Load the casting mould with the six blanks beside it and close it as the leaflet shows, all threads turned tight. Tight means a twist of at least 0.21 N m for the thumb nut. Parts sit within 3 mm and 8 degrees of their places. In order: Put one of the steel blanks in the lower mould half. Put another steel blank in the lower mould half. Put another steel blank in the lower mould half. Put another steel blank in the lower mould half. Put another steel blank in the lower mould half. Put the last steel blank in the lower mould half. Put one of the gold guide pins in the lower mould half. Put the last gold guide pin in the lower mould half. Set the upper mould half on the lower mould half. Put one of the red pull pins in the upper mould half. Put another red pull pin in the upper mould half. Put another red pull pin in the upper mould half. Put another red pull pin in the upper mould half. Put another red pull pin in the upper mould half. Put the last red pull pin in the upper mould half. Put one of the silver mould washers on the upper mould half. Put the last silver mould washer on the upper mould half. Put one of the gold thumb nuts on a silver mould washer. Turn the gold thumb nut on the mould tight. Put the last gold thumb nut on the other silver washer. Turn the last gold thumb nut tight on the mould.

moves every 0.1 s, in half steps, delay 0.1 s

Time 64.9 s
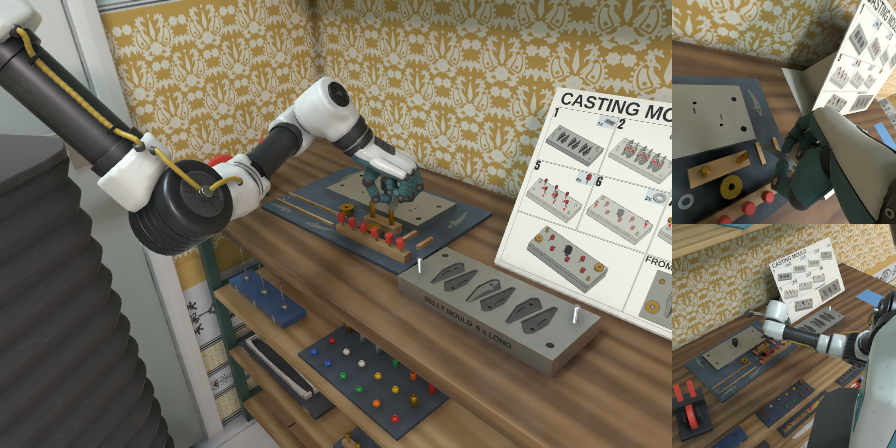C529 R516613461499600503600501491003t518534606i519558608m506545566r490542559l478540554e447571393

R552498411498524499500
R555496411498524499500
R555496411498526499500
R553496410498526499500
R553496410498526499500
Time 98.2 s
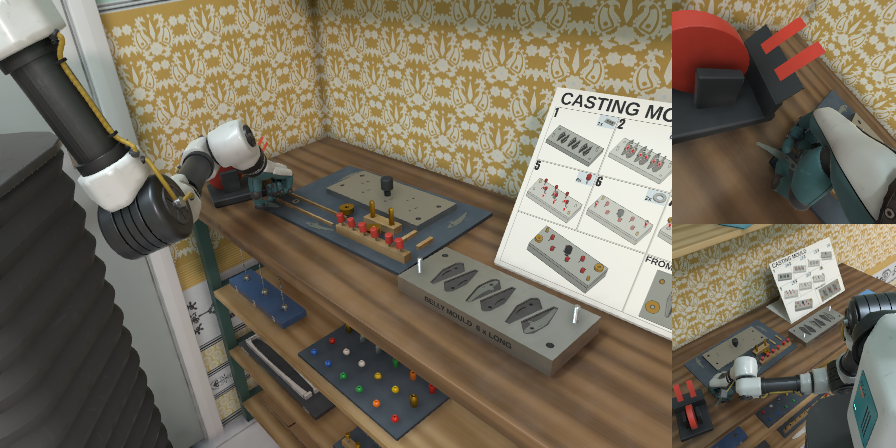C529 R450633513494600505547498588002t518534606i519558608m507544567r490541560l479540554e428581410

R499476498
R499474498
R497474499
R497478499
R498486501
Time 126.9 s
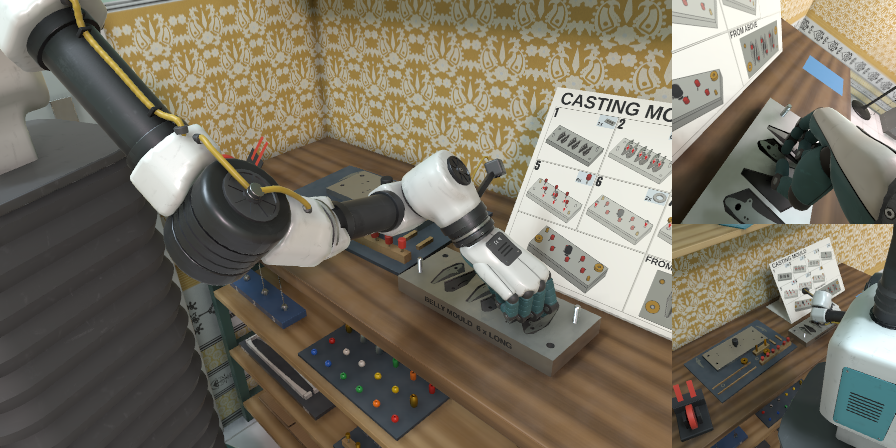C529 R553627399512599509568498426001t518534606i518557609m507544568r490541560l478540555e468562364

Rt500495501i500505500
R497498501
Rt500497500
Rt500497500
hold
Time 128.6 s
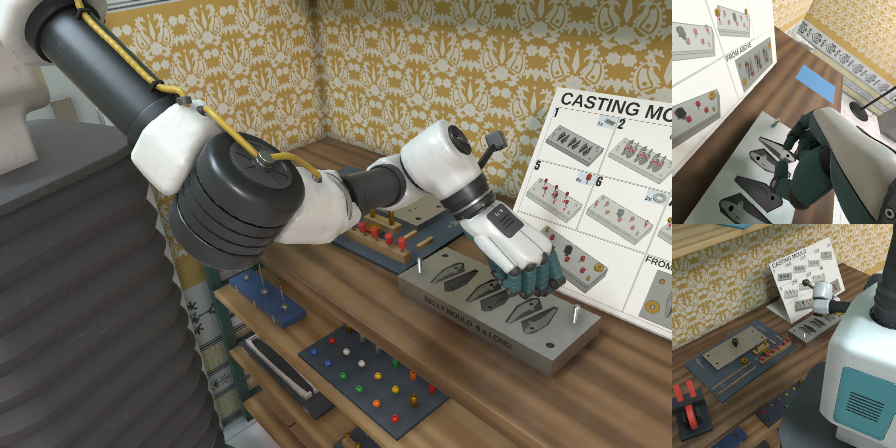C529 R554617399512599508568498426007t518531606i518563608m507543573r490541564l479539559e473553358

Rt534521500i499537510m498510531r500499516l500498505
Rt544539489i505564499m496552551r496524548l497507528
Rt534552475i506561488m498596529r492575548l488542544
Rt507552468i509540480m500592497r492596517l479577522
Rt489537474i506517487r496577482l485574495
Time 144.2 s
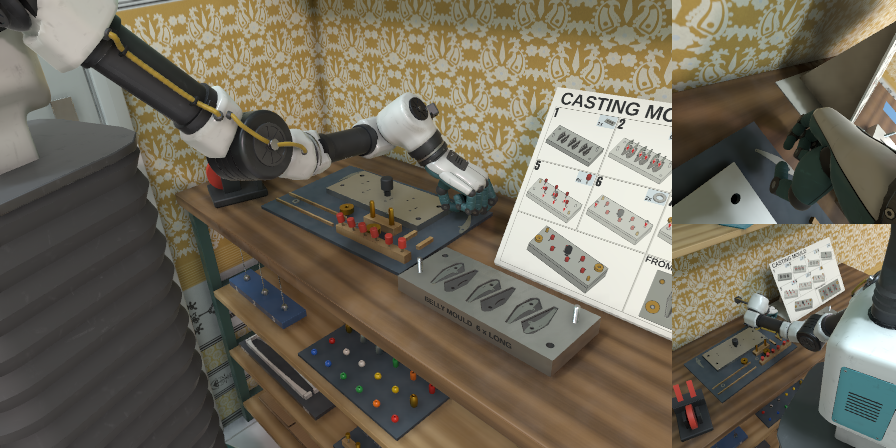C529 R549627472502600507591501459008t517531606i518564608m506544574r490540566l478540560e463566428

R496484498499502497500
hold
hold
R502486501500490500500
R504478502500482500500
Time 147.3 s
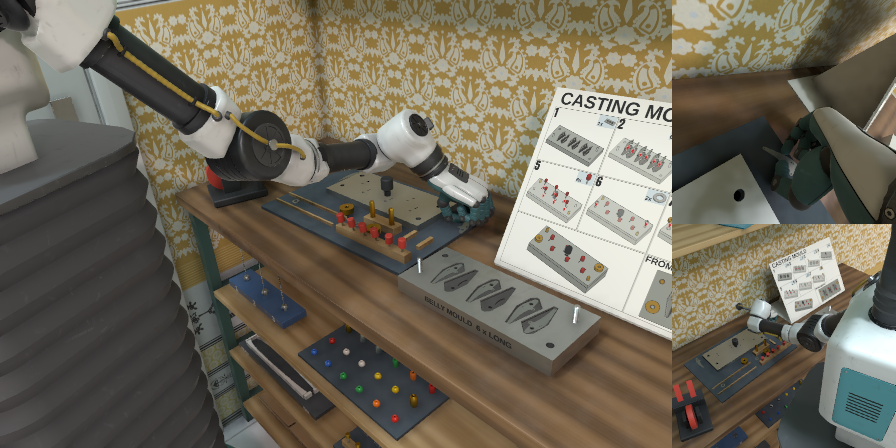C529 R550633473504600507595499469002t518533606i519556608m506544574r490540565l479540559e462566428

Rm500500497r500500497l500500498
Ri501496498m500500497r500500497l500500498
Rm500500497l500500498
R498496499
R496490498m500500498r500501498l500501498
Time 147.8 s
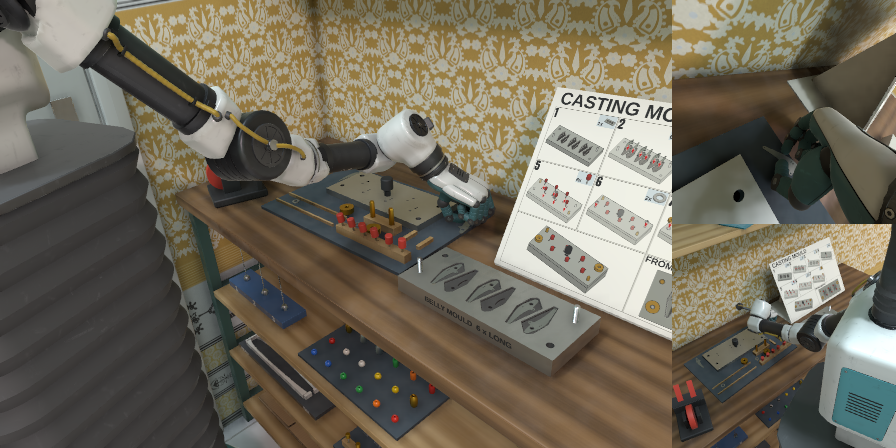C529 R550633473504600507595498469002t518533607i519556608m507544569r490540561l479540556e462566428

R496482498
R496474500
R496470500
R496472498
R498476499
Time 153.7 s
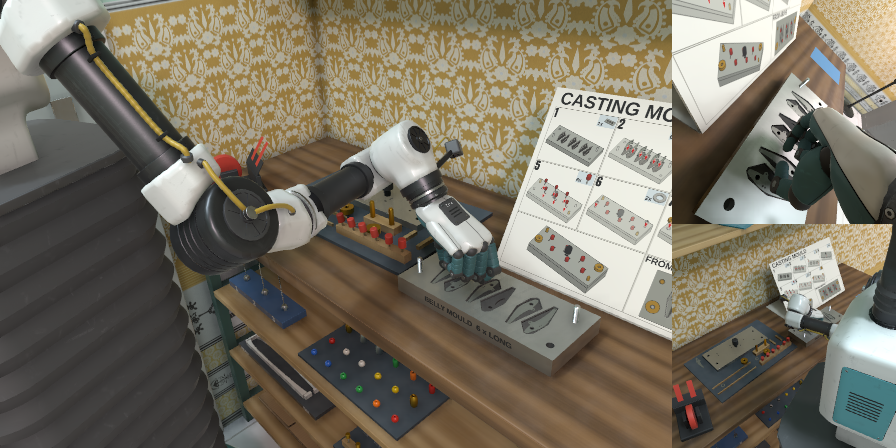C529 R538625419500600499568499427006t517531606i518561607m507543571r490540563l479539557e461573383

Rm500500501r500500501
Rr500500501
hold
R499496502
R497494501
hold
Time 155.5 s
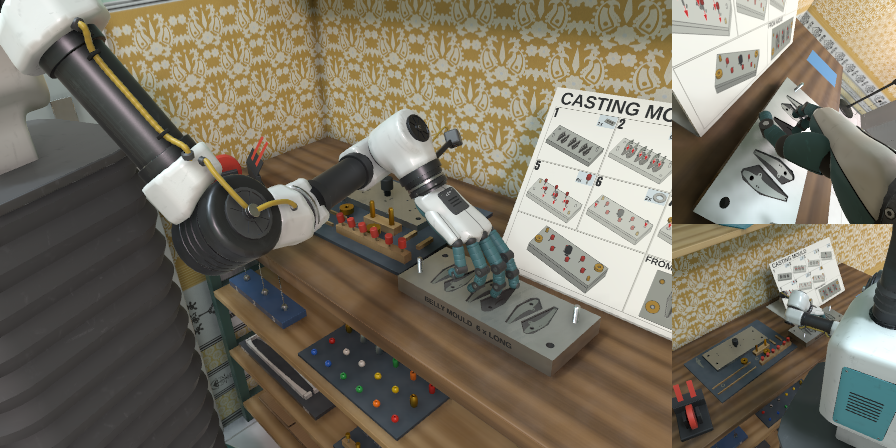C529 R538622419500600499568499427029t567572596i520625611m503606626r485579620l473553597e462572382

Rt488515489i504506495m501511491r500515491l496532483
Rt494501501i503498502m500492507l502510492
Rt494491511i502486512m500439520r502462517l503491507
Rt490483517i502480515m501398491r505415500l510447515
Rt481479516i502477514m501411448r506410462l517420487
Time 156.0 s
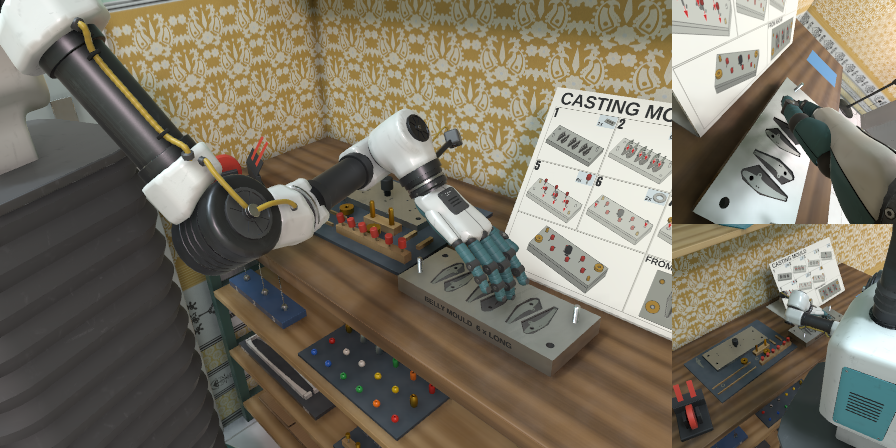C529 R538622419500600499568499427006t553597582i528630609m504607626r484612618l461612595e462572382

Rt482486510r506444441l515437459
Rt488492504i500491505r502485458l511475455
Rt495498499l503498476
Rt499498500m500501494r500501494
R497494505500498500500t500498500i500499500r500501496l500500497
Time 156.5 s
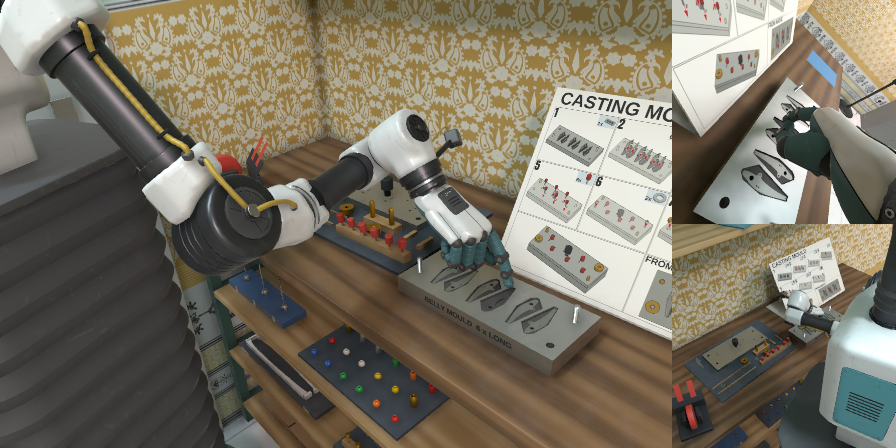C529 R538622419500600499568499427000t533580594i529611621m505539569r490537563l478537557e462572382

R491488522498486499500
R482480545495472497500
R473474567492460498500
R466468584492450498500
R464466592491446500500
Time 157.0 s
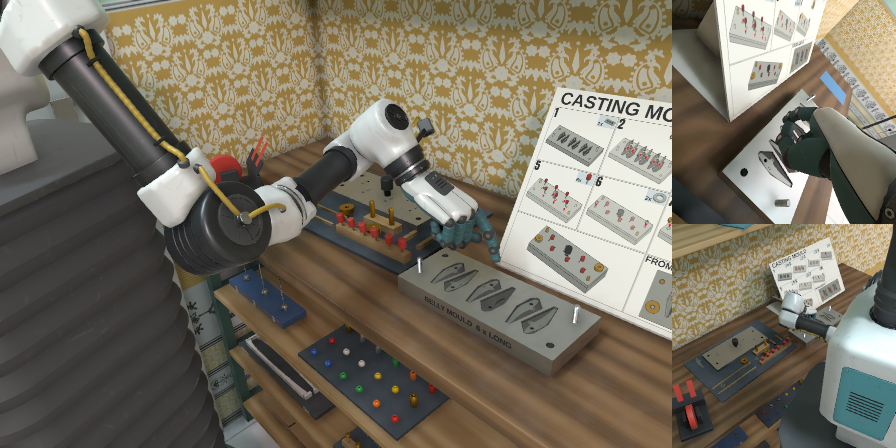C529 R534618430501600495583496445000t533578594i529610621m505540564r490538559l478537555e458575386

R464466592488444501500
R465466590488444501500
R465466590490444502500
R464466592489444503500
R463466589487444504500
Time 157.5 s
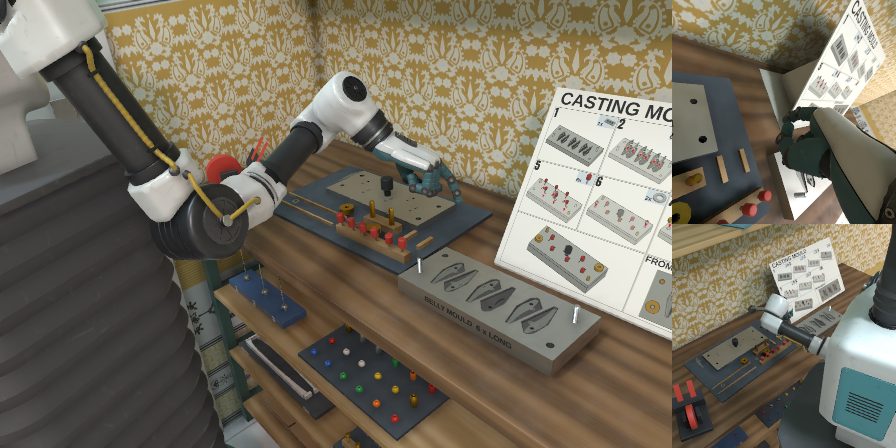C529 R525609455505599487600494495000t533578594i529610621m505540564r490538559l478537555e448580401

R463466589487446504500
R465466590487446507500
R464464592487444507500
R463466589486446509500
R463466589486446511500
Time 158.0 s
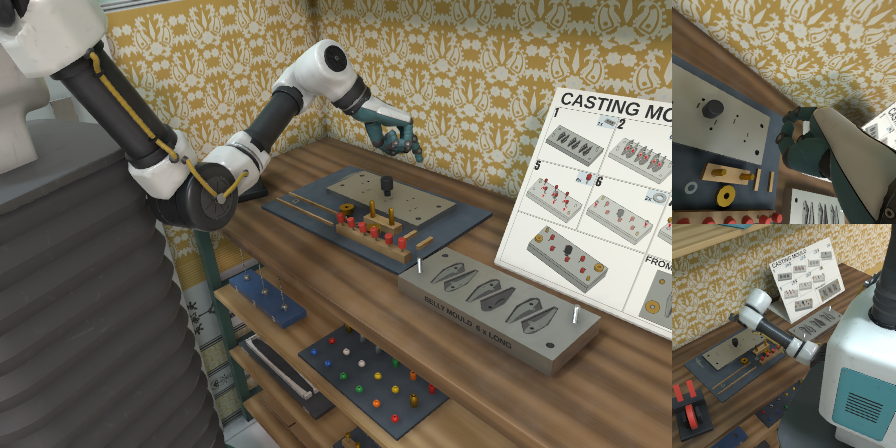C529 R516600479509597478589502545000t533578594i529610621m505540564r490538559l478537555e442579420

R465464590486446511500
R465464590486446511500
R463466589485446512500
R465466586485448512500
R468470576487454512500
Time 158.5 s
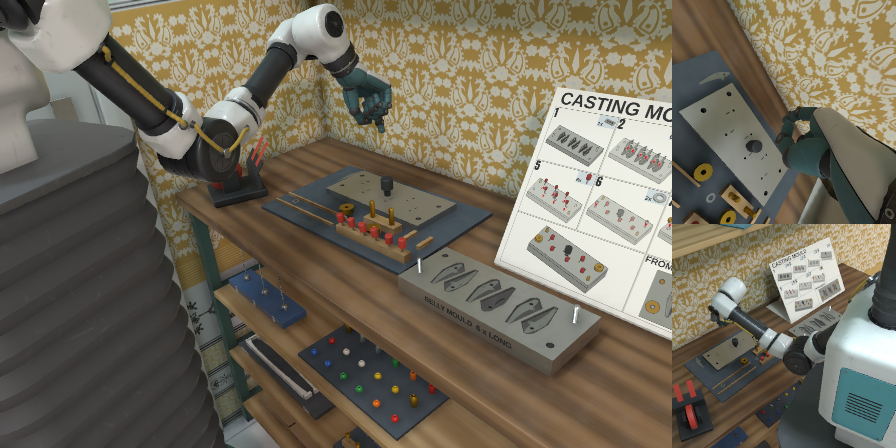C529 R508592501511595470559518579000t533578594i529610621m505540564r490538559l478537555e441570441

R475476557491466509500
R484482537495480506500
R490490515498490504500
hold
hold
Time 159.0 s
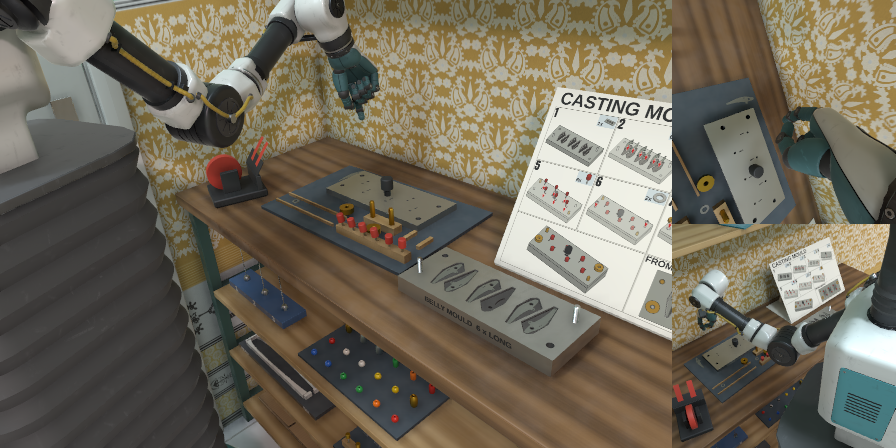C529 R502588515513593465534529590000t533578594i529610621m505540564r490538559l478537555e443560452

hold
B501500500
B508502499
B518505499
B526506498
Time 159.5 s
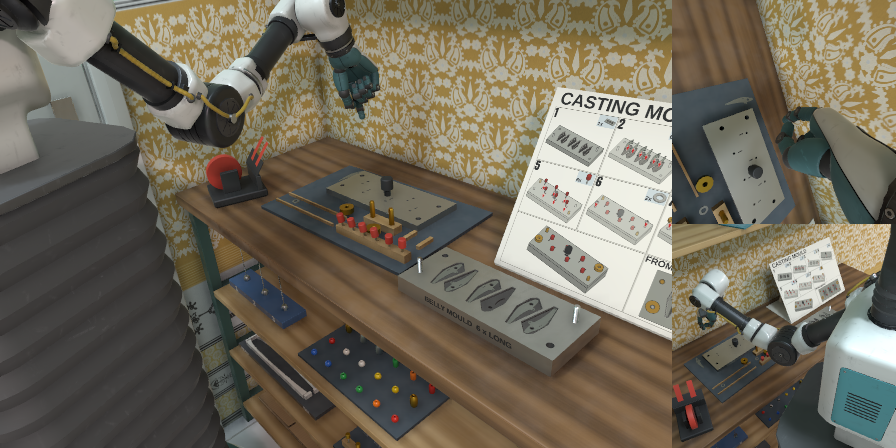C529 R503587515513593466534528590000t533578594i529610621m505540564r490538559l478537555e443560453

B527506498
B521505499
B510503500
hold
hold
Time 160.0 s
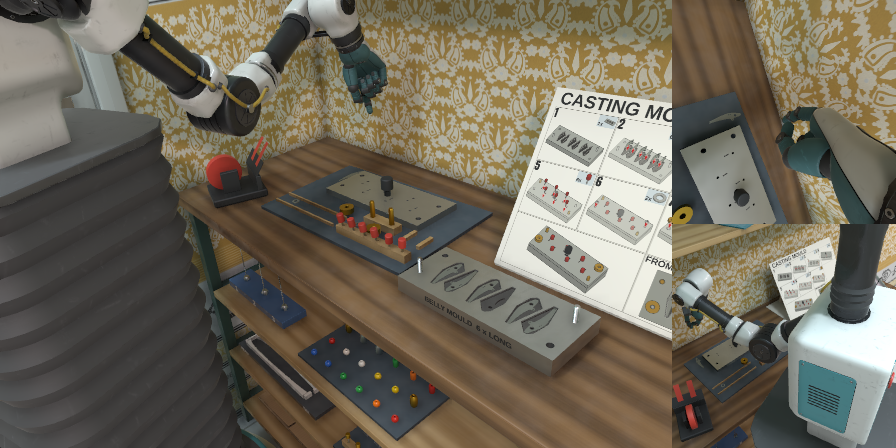C529 R507588528513593465534529589000t533578594i529610621m505540564r490538559l478537555e447560464

hold
hold
hold
hold
hold
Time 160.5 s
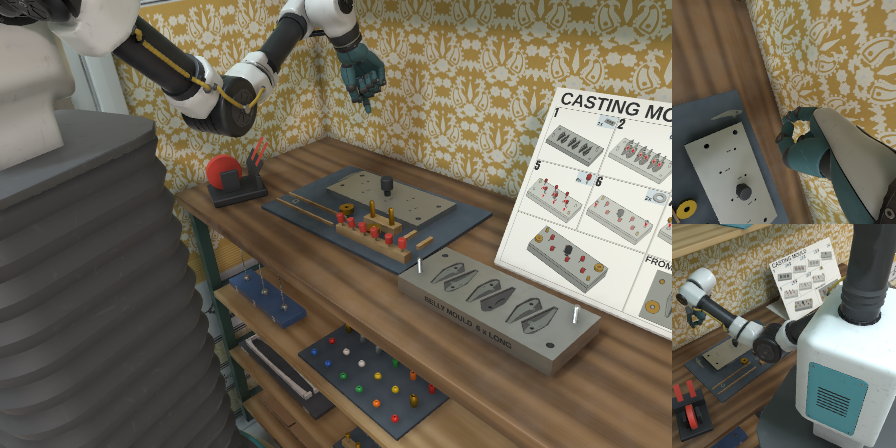C529 R507588526513593466534528590000t533578594i529610621m505540564r490538559l478537555e447560463

hold
hold
hold
R497504501e502506501
R497520501e502520501
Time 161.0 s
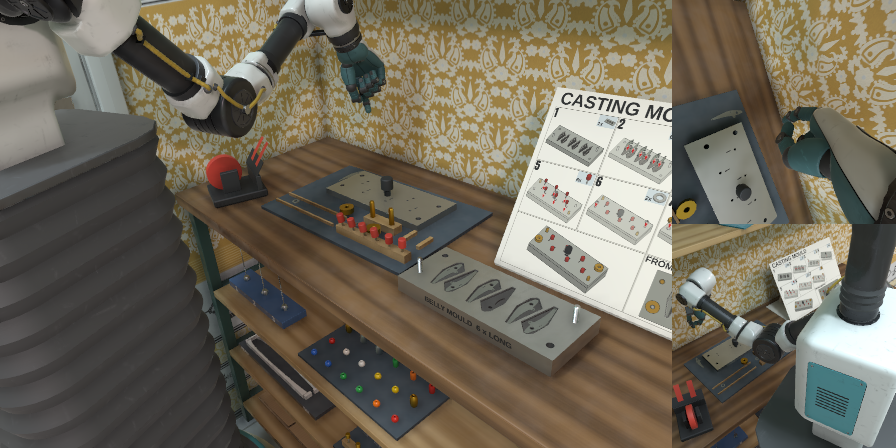C529 R506588526513593466534528590000t533578594i529610621m505540564r490538559l478537555e447560463

R497536501e502536501
R498546499e503546499
R498548499e503548499
R496540498e502546501
R496532498500500500500e503542504
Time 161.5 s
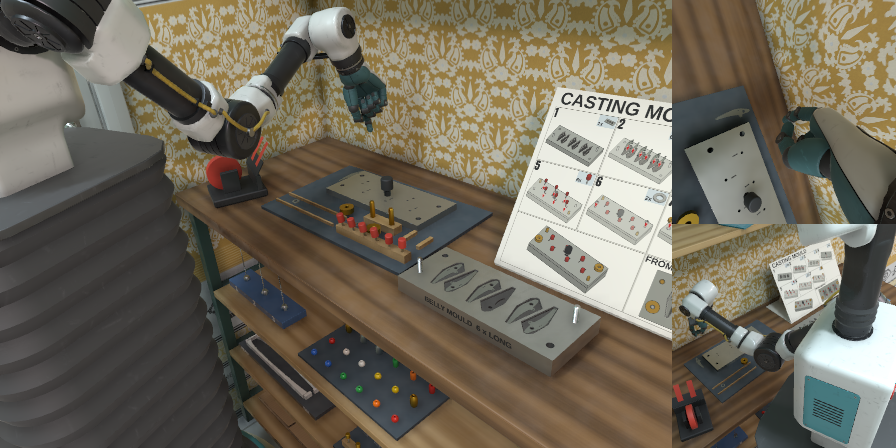C529 R507600526513593465534529590000t533578594i529610621m505540564r490538559l478537555e447570463

R496532498e503542504
R498534499e503542504
R498534499e503544504
R497530501e503544504
R497522501e504542506
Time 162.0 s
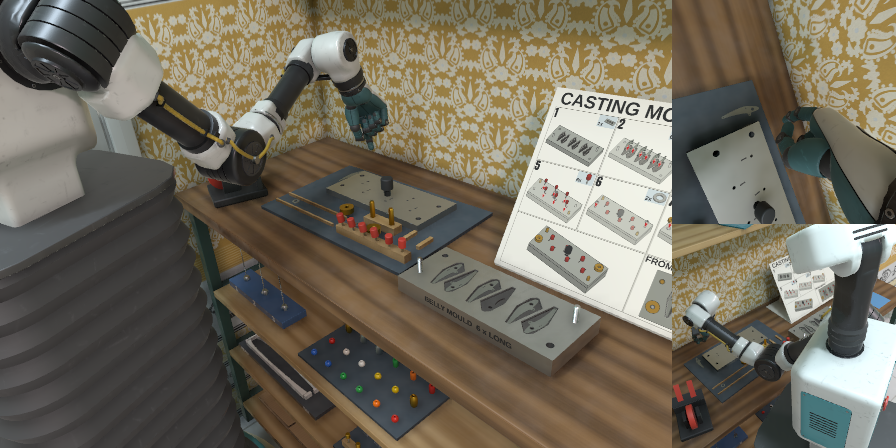C529 R507610526513593465534529590000t533578594i529610621m505540564r490538559l478537555e447582463

Re504524506
hold
hold
R496498498
hold
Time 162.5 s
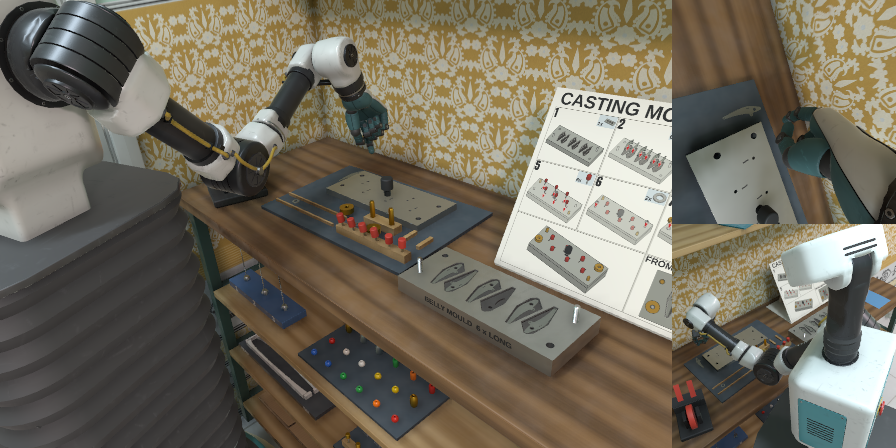C529 R507612526513593465534528590000t533578594i529610621m505540564r490538559l478537555e447587465

hold
R498498499499492502500
R498498499497482505500
R496498498496470512500
R497500496495458515500
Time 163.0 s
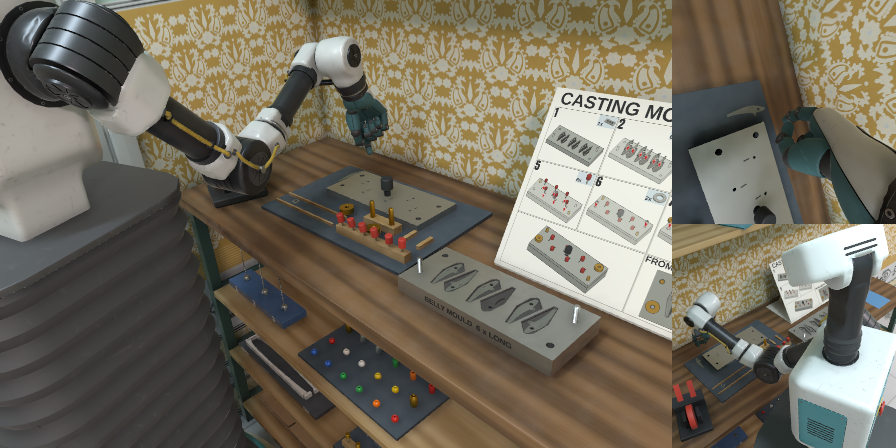C529 R506612526513593465525531592000t533578594i529610621m505540564r490538559l478537555e448587465

R499498497494452517500
R496498498493452519500
R496498498494452517500
R496500498494456517500
R496510498495468511500
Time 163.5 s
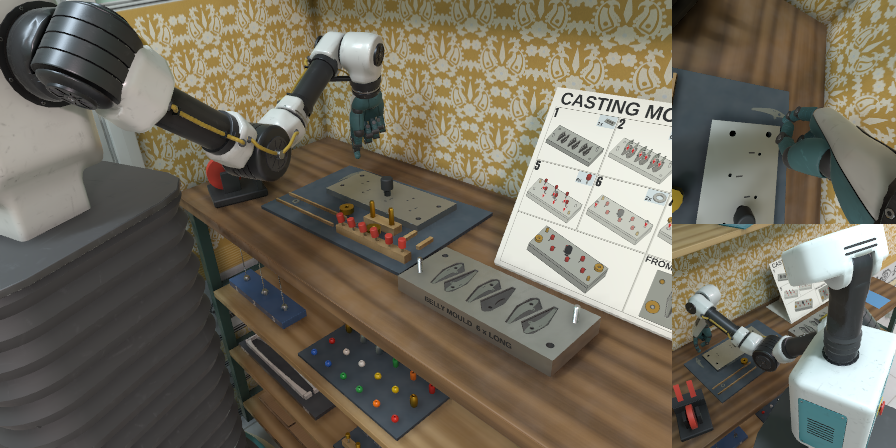C529 R506613526514593466478537590000t533578594i529610621m505540564r490538559l478537555e457582465

R498520499497484505500
R496520498499494502500
hold
hold
hold
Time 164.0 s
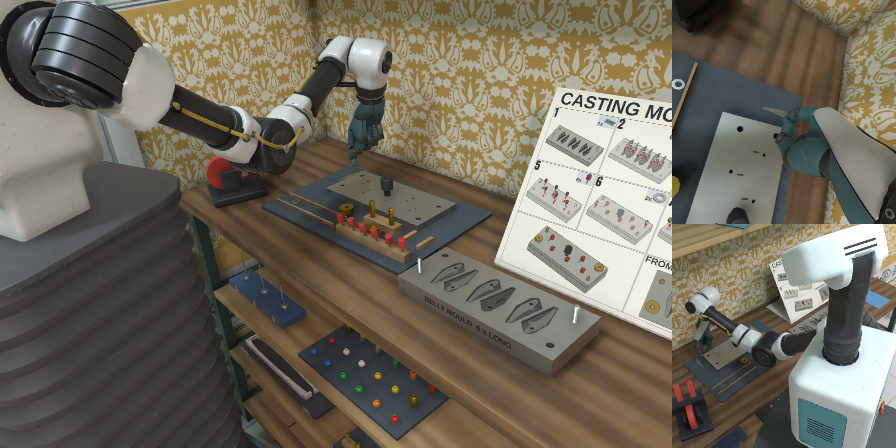C529 R506617526514593465466537586000t533578594i529610621m505540564r490538559l478537555e460580466

hold
R499514502
R499530502499500502500
R500534500
R500526500
R493514505
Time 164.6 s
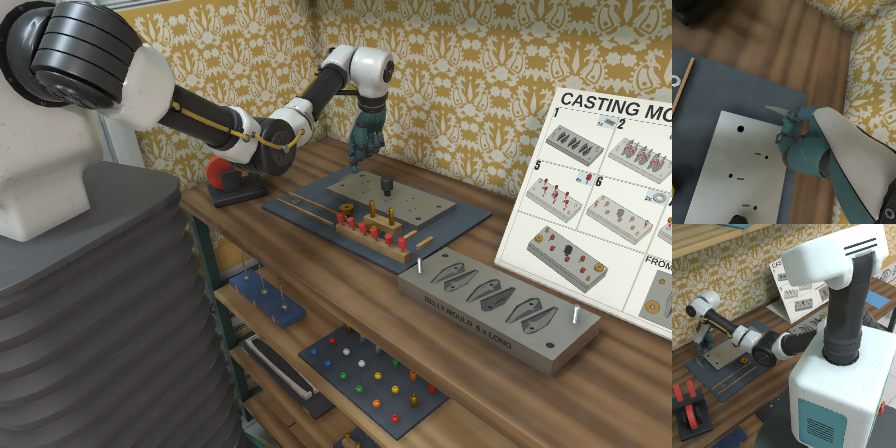C529 R507622526513593465466538586000t533578594i529610621m505540564r490538559l478537555e460580465

R487502512
R484500514
R483500516
R483500516
R482500518
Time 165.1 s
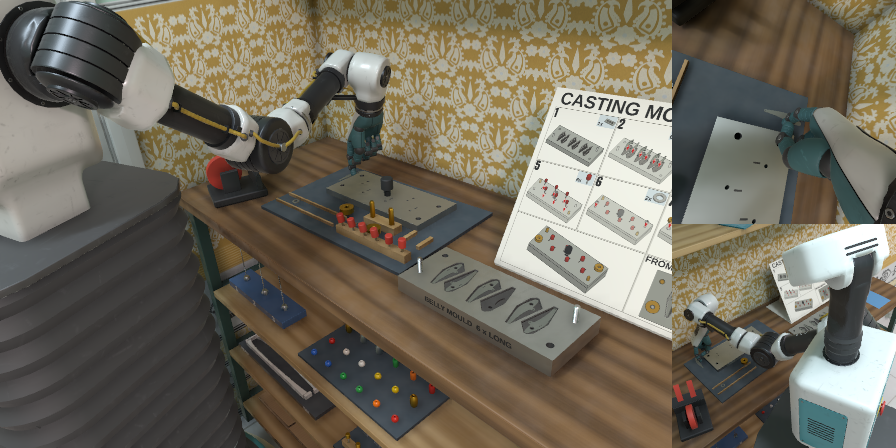C529 R505624528513593465466537586000t533578594i528606622m505540564r490538559l478537555e458579467

R485500517i501505498
R486500515i501506498
R488500510i502508497
Ri502509497
Ri502509497
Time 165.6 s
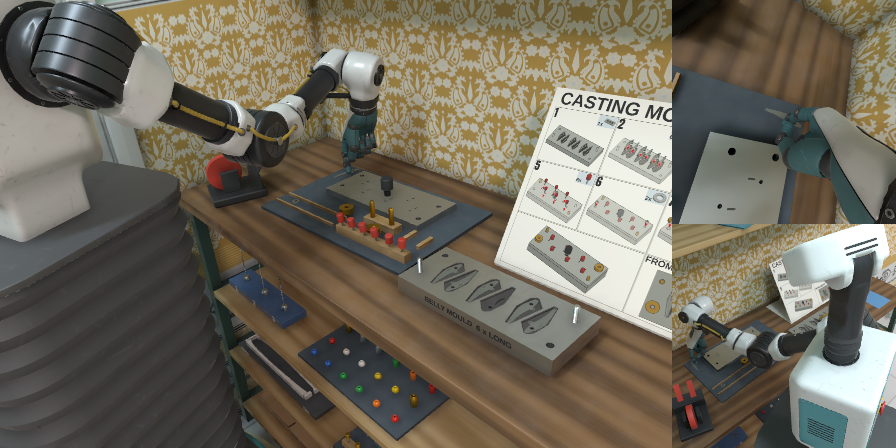C529 R502624533513593465466537586000t533578594i528606622m505540564r490538559l478537555e457577470

Ri502509497
hold
hold
hold
hold
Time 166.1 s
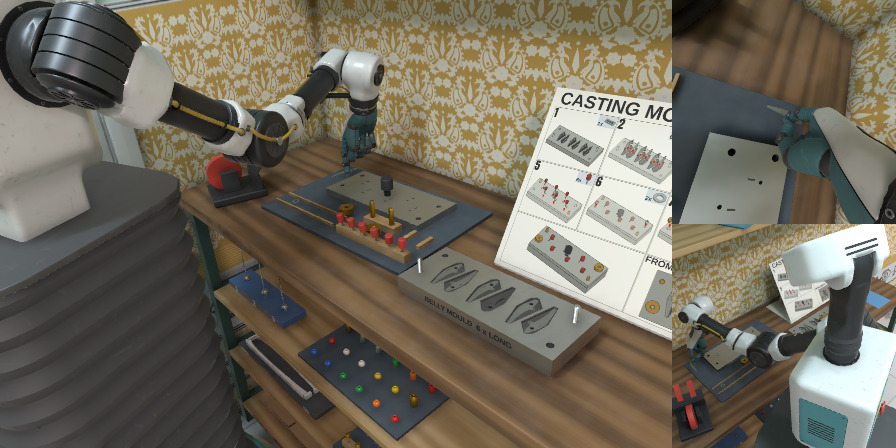C529 R502624533513593466466537587000t533578594i529611621m505540564r490538559l478537555e457577470

R494484499
R494466499
R498448499i499498501
R498440499i499495502
R498448499
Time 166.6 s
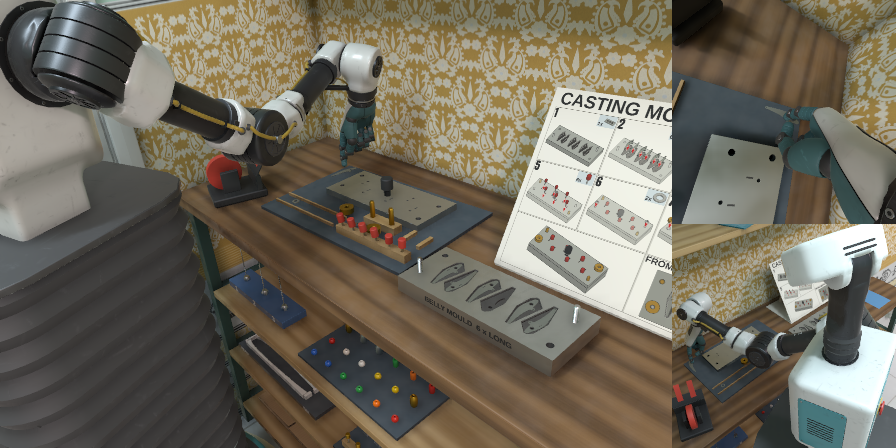C529 R501618533513593465466537586000t533578594i530615620m505540564r490538559l478537555e457577470

R496464498
R496480498
hold
R498496499
hold
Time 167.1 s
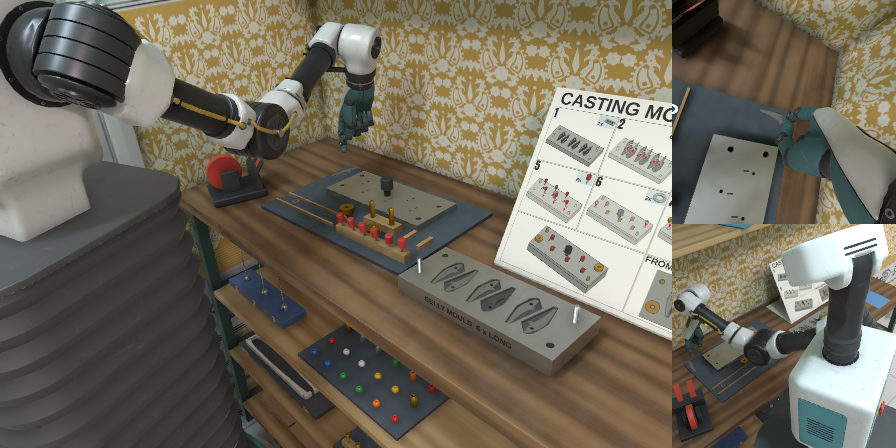C529 R502610533513593465466537586000t533578594i529610621m505540564r490538559l478537555e457575472

hold
Rt499494508i497499501m500500501
Rt497474524i493498502m500501503r500500501
Rt491438531i491495502m501501505r500501503l501501501
Rt487421519i493495502m501503508l501501503
Rt486440505i493497501m501502507r500502505
Rt490468496m500502505
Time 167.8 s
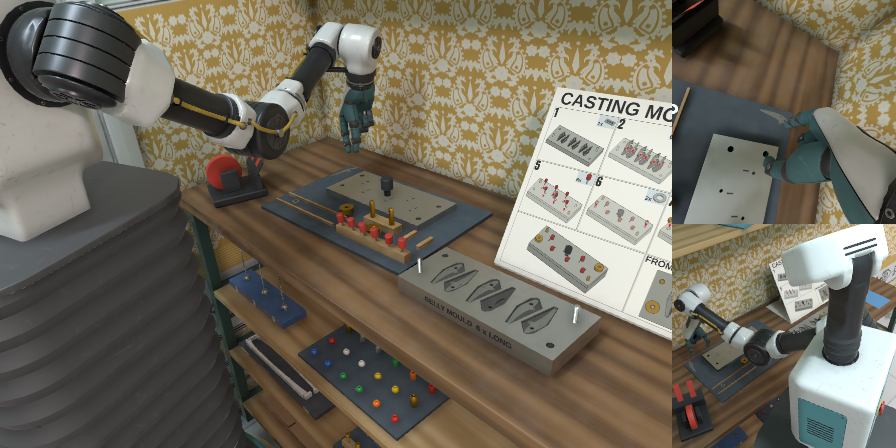C529 R502610533513593465466537586037t525522627i520606624m506541570r490538561l479538556e457575471

Rt495488497r500501503l500500501
Rt498494499i499500500l500500501
hold
Rl501501501
R496498500502500501500t500508502i500494502l501501501
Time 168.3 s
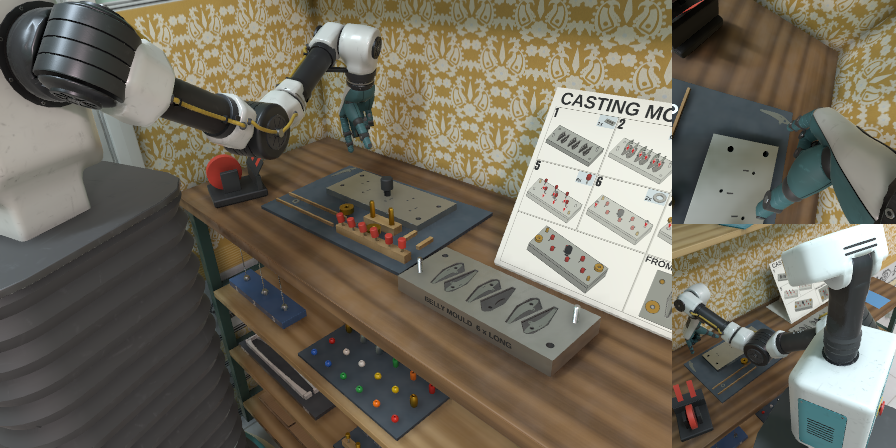C529 R502610533513593465466537586072t515487623i515605624m506543574r490540565l478538558e457575471

R490504511506496505500t500516502i500489502
R484510523514492512500i500488501l500500501
R475520537525490517500i500489496
R468528546531486523500i500491491
R466532550533484523500i501488483
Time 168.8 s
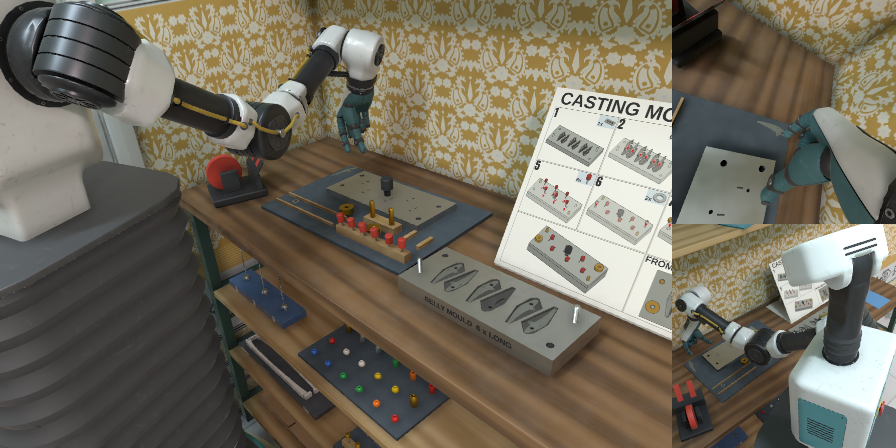C529 R498614538507597475459525588049t515503626i515590625m506543574r490540566l479539560e458575471

R468530545532486521500t500499497i501489486
R478532529522490514500t500504493i501490492
R489530512t500510485i501490498
R496516503504498502500t500511484i501489500
Rt501510488i501495500
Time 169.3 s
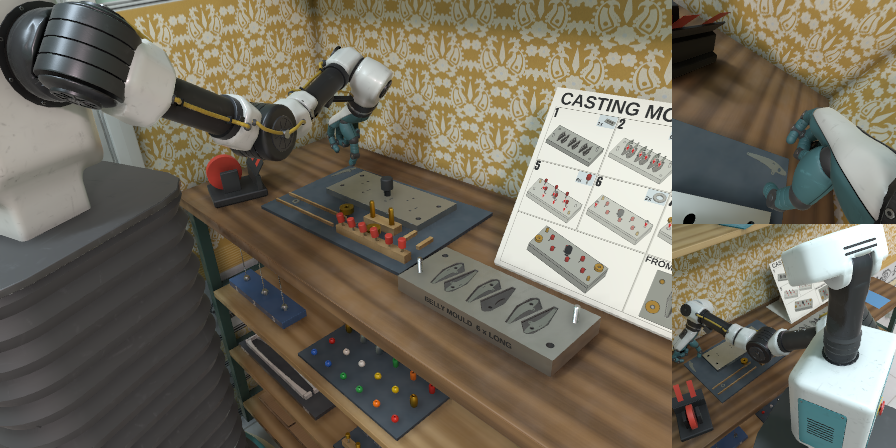C529 R492623548494600496448500585033t516510618i517572608m506543574r490540566l479539560e460575470

Rt501509495i500496500
Rt501511499i500498500
Rt501510500
Rt500499499i501497499m500500499l500500499
R496496498t500500499i500499500m500501500l500501500
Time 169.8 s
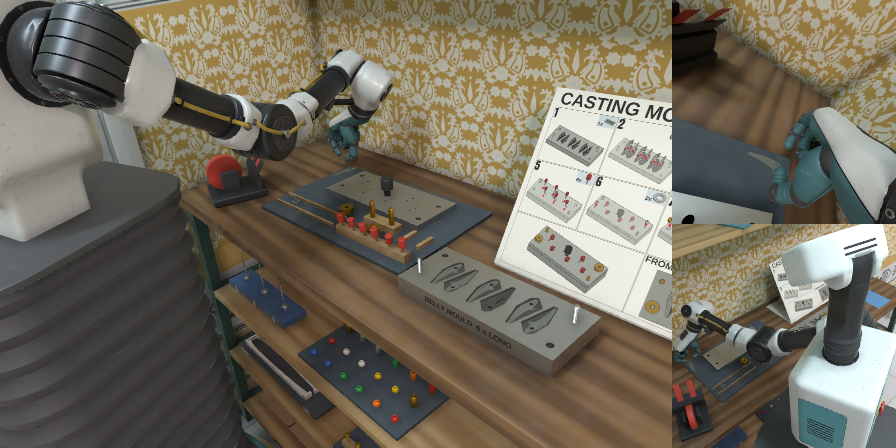C529 R492624548493600497448499585013t517526607i517565608m506543574r490540566l479539560e461575469

Rt500501500m500501500
Rm500500501
hold
Rt500502499i500497499m500500499r500501499l500500499
Rt500502500i500500499m500500499r500500501l500499500
R496502498m500500501r500500501
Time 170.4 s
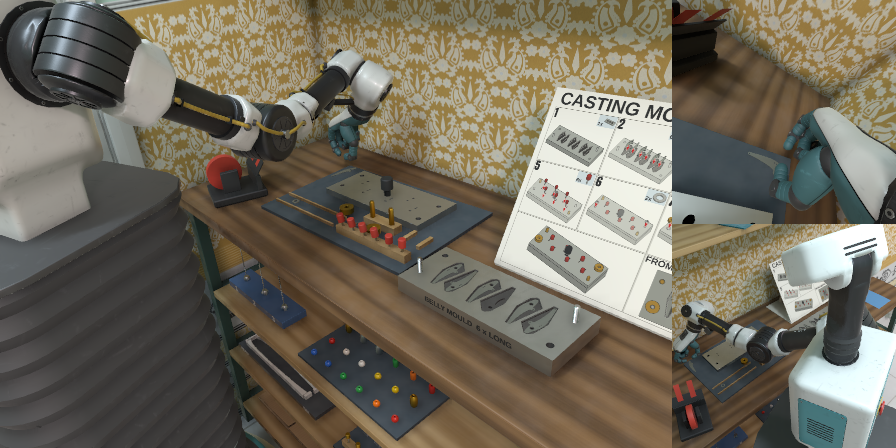C529 R492624548493600497448499585009t517529606i518563608m506544574r490540565l478540559e460575469

R496516500i500501500m500500501
R496528500
R498530499
R498528499
R498524499501502498500
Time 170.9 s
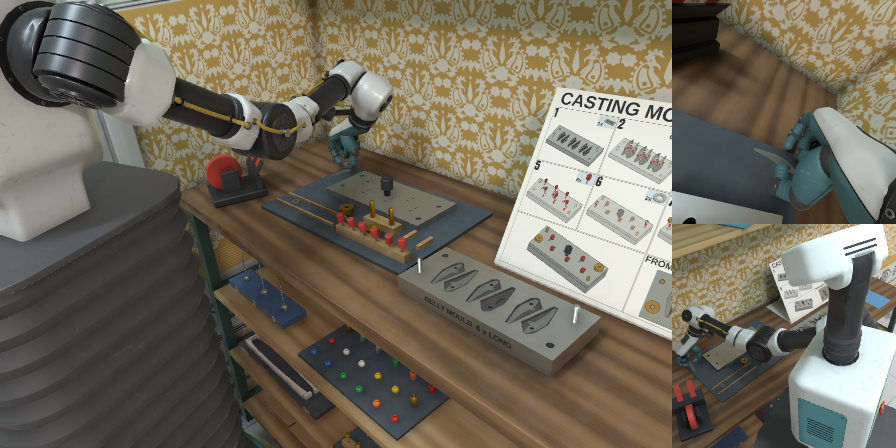C529 R491629548493600497448499585009t517530607i518564607m506543574r490540566l478539560e461575470

R496516498
hold
hold
R496502500498498499500t501500500
R496502500496498498500
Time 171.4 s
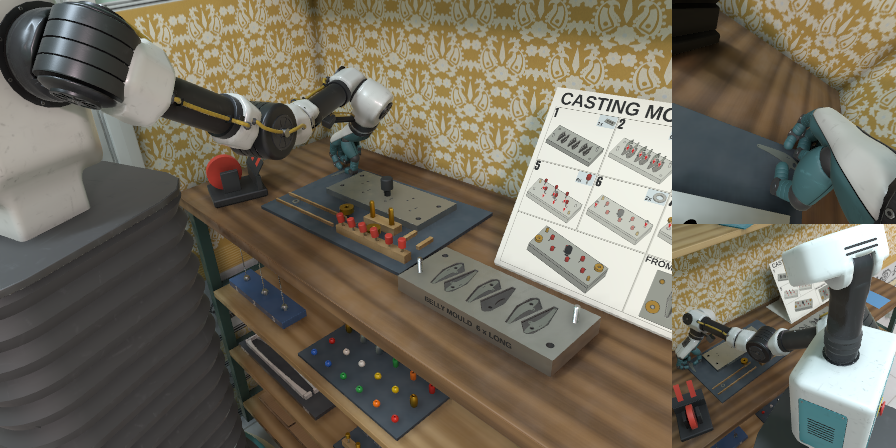C529 R492633548494600497448499586009t517530606i518564607m506544574r490540566l478539560e460574470

hold
hold
Rt500505501i500496501
R496500498
hold
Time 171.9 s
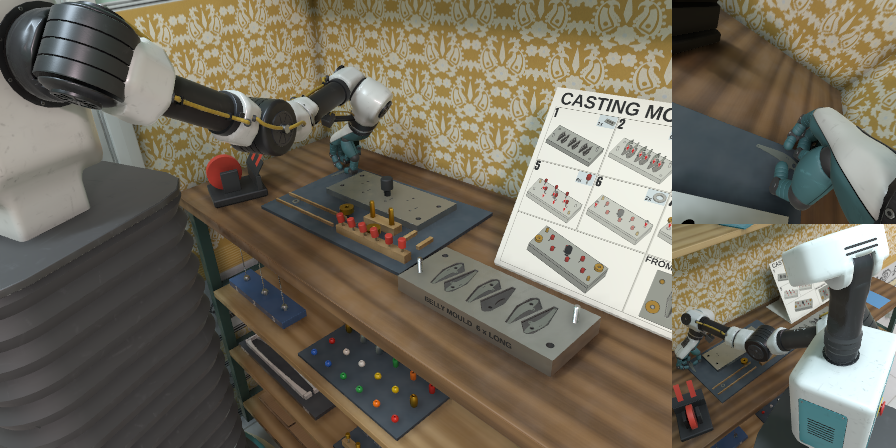C529 R492633549494600496448500585006t517532606i518562608m506543574r490540566l478539560e461573471

R497500496i501495500
Rt500497500i501495500
Ri501495500
Rt500499499i500499499
R497498496t500503498i500498498m500500497r500500498l501501498
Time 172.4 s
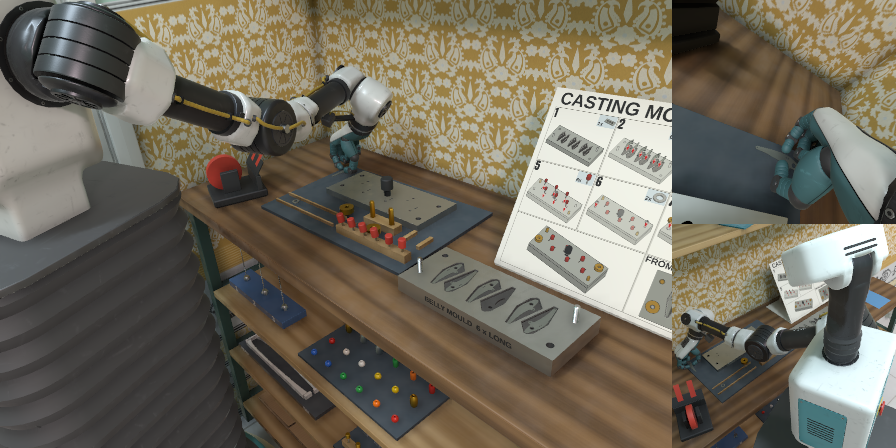C529 R492633549494600496448500585003t517532607i519557608m506543574r490540566l478539560e460573471

Rt500504499i500498499r500500497
Rm500500497r500500497l501500497
Rm500500497r500500497l500500498
Rt500502499i500499500m500500497r500500497l500500498
Rt500502499i500499500m500500497l500500498
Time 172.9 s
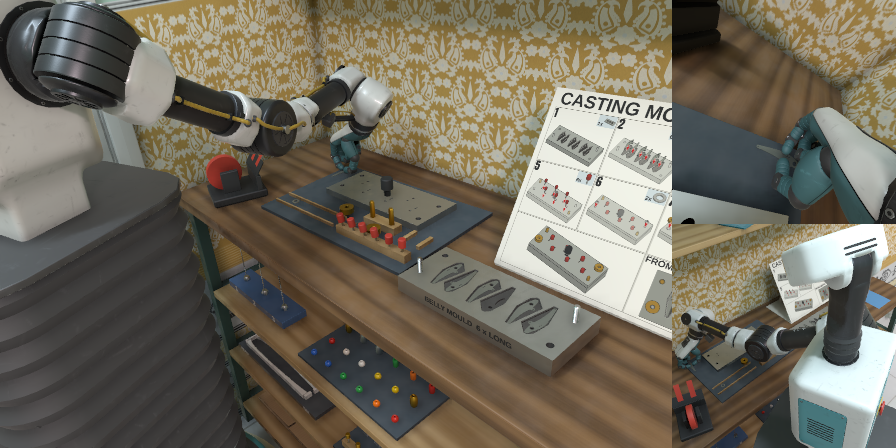C529 R492633549494600496448500585000t518535606i519555606m506544570r490540562l479539556e461573471

R496496498t500502499i500499500m500500497r500501498l500501498
R496488498t500502500i500499500
R496482498i500499500l500501499
R496476500i500499500r499501499
R496474498t500503501i500498501m500500508r500499506l500498506
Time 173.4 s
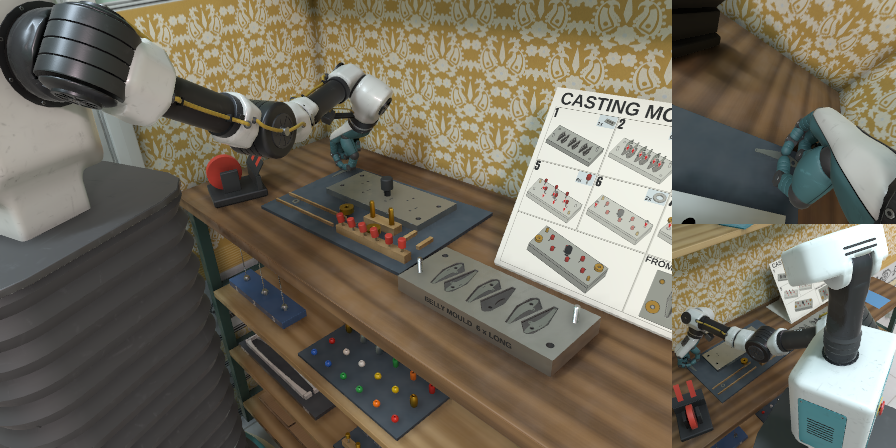C529 R492631548494600496448500585000t518538605i519553606m506544567r490541560l479541554e460574470

R496480498t500503501
Rt500504501i500498501
Rt500499500i500500501
Rt500502499i500498499m500500499r500501500l501501499
Rt500500499i500500499m500500499
Rt500496500i499505500
Rt500491501i499510500m500500501l500500501
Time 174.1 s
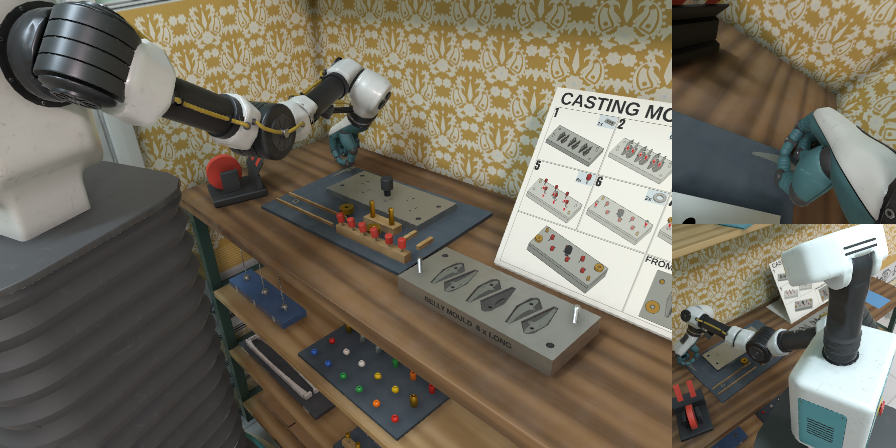C529 R491629548494600496448500585000t517540606i519552608m507543573r491540566l479539559e460575470

Rt500491502i499510500
Rt500494501
Rt500498499
hold
hold
hold
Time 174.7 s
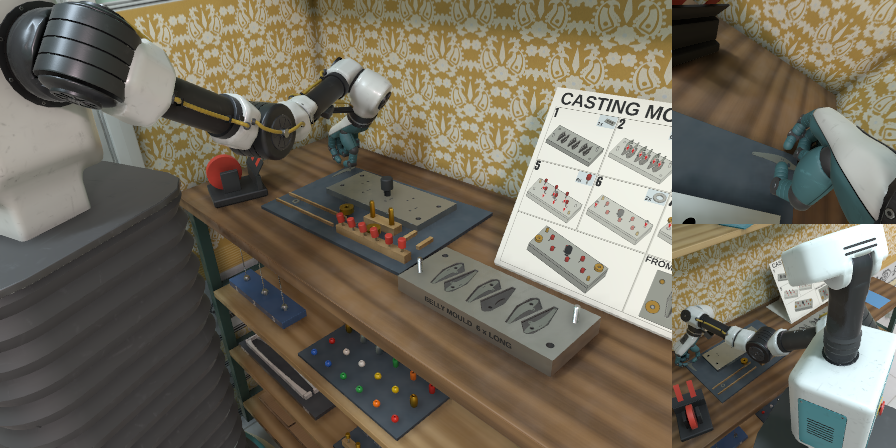C529 R491629549494600496448500585008t517530606i518564608m507543574r491541566l479539560e460575470

R496486498
R498476499502500501500
R498474499
R498478499502500501500
R496486498
